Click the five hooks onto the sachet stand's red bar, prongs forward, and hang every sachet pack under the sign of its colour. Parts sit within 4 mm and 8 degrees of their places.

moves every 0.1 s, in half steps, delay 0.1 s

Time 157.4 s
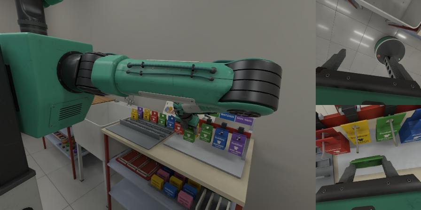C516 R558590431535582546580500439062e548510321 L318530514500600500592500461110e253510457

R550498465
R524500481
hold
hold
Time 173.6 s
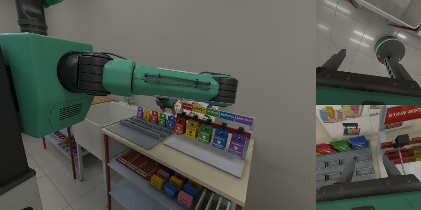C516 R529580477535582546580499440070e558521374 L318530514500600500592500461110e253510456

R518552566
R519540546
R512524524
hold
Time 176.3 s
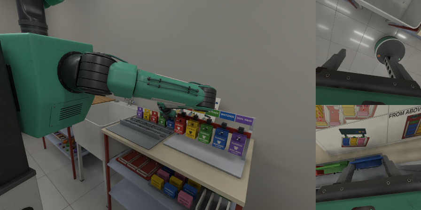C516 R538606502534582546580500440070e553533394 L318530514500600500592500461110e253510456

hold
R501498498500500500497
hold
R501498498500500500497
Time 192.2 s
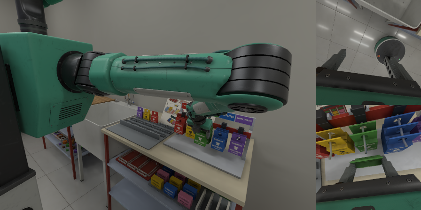C516 R569589424535582546579500439062e545506315 L318530514500600500592500461110e253510457

R515502519499500502500
R521506524
R520508526
R517510520
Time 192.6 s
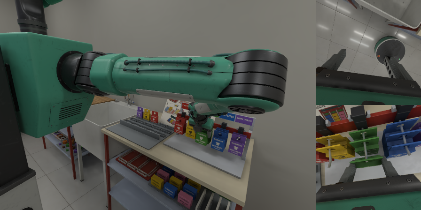C516 R573591428534582545579500439062e547507318 L318530514500600500592500461110e253510457

R511510514
R506506505
hold
hold
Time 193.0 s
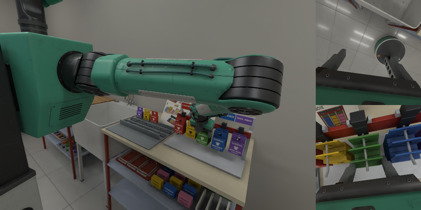C516 R575593431534582545579500439062e549509322 L318530514500600500592500461110e253510457

hold
R498498499500500500505
hold
hold
hold
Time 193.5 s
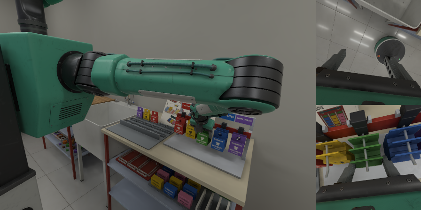C516 R575593431534582545579500439067e549509322 L318530514500600500592500461110e253510457

R495488493
R487470482
R477450470
R467430465
R456432480500500500503
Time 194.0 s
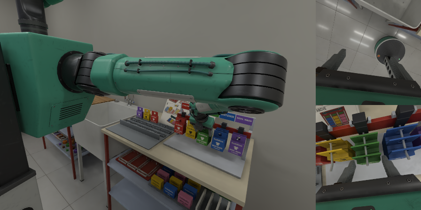C516 R573587428534582545579500439067e547507317 L318530514500600500592500461110e253510457

R447450511
R439474547500498500500
R436490575
R433498587
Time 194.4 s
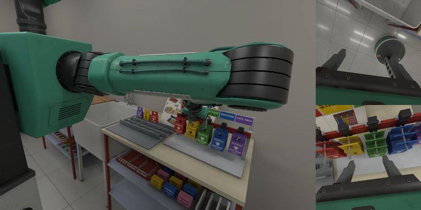C516 R562577429534582545580500439070e546506316 L318530514500600500592500461110e253510457

R429498589
R431498586
R431498586
R431500586e527538618
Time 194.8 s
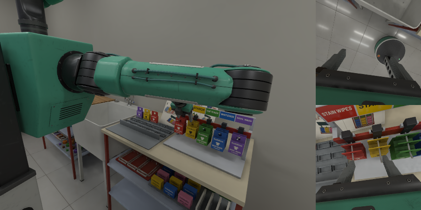C516 R548577448534582546580500440070e554514335 L318530514500600500592500461110e253510457

R431500590501498498500
R432500588
R431504586
R433506587
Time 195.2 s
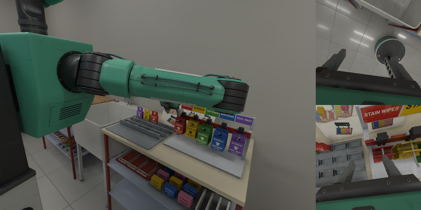C516 R534577467534582546580500440070e558522360 L318530515500600500592500461110e253510457

R434512588e485528625
R436516589
R438520589
R436524589500498500500
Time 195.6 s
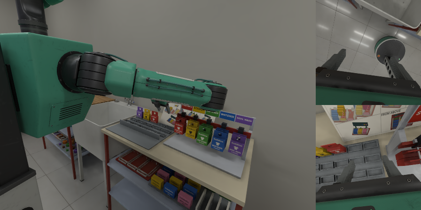C516 R520580486535582546580500440070e556529386 L318530514500600500592500461110e253510456

R438526589
R439528588e452522601
R445532584
R455530574
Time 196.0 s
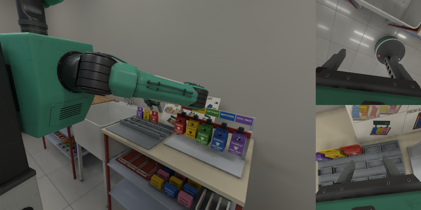C516 R507586505534582546581499441070e547535408 L318530515500600500592500461110e253510456

R468528553
R484518527
R495508509
hold
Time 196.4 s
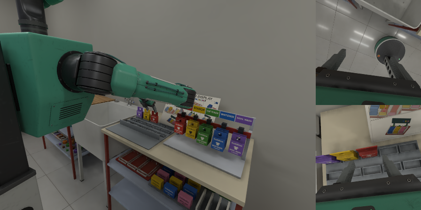C516 R499592517534582546581499441070e539538420 L318530515500600500592500461110e253510456

hold
R499498497
hold
R501500498
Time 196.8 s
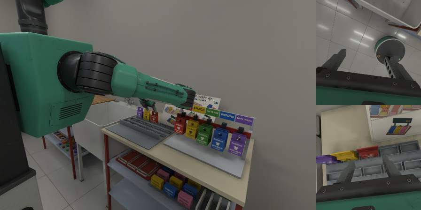C516 R499592517534582546581500441070e538539420 L318530514500600500592500461110e253510456

R509512505
R516528513
R518538518
R517540520
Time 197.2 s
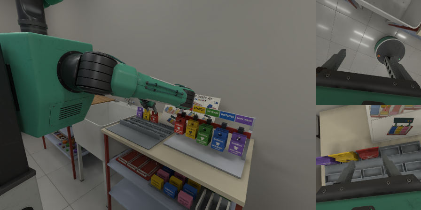C516 R501595519534582546581500441070e538540420 L318530514500600500592500461110e253510456

R515536519
R516532517
R515528515
R512524511
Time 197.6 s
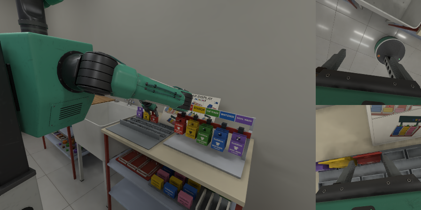C516 R504603524534582546581499441070e536543422 L318530515500600500592500461110e253510456

R506514505
hold
hold
R502496496502500501497
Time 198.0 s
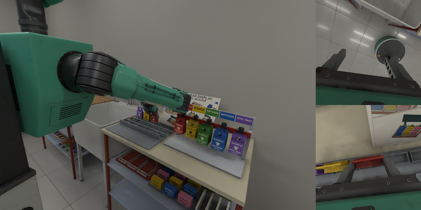C516 R505607525534582546581500441070e535545422 L318530515500600500592500461110e253510456

R502498496502500501496
R502498496
R501498498500500500497
hold
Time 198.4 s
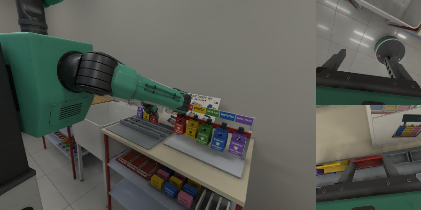C516 R505606525534582547581500441066e535545422 L318530514500600500592500461110e253510456

R501498498500500500497
hold
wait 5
R503498495
hold
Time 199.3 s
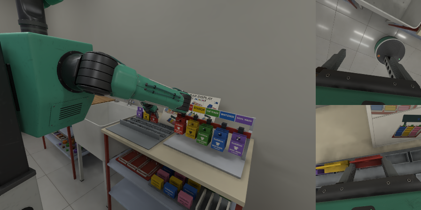C516 R505606525534582546581500441061e535545422 L318530514500600500592500461110e253510456

hold
R501498498
hold
R501494498e499492506
R502478496
R501456494
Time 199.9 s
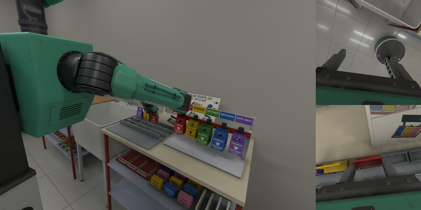C516 R506606525534582546581500441061e535544422 L318530514500600500592500461110e253510456

R502434483
R504422471
R509438444
R513464419
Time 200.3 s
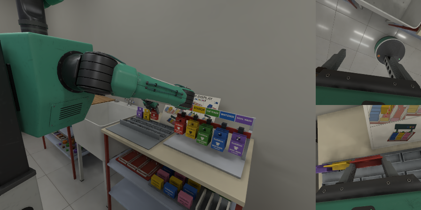C516 R506594522534582546581500441061e539539420 L318530515500600500592500461110e253510456

R516486400e542486432
R517494389500502500500
R517500385
R517502385
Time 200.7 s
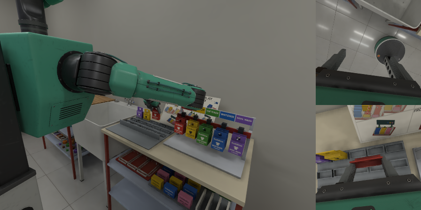C516 R509589504534582547580500441061e547536406 L318530514500600500592500461110e253510456

R516502387
R517500385e529484405
R520500387e524478402
R530500390e519474393
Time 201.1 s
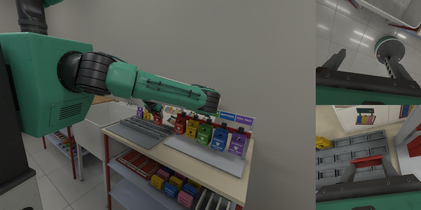C516 R512589480534582547580500440061e554534386 L318530514500600500592500461110e253510456

R547502396499502502500e515466384
R563502409
R580500424
R586500439
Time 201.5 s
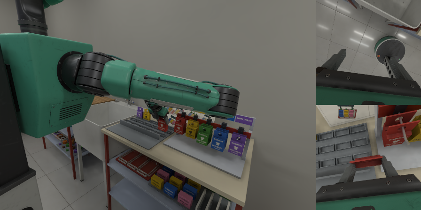C516 R521589459534582546580501440061e558527362 L318530514500600500592500461110e253510456

R575498455
R551498470
R526498484
hold
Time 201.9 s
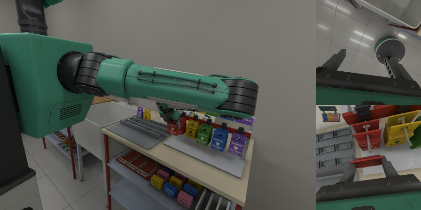C516 R536589449534582546580501440061e556520344 L318530514500600500592500461110e253510457

R499498497501502498500
hold
hold
hold
